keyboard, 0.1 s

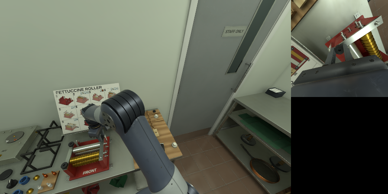R -282 607 391, 0 100 0, -9 0 -100, 27. Base. Camera 749, 0 59 81, 100 0 0

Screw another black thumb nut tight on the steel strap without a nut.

> x11
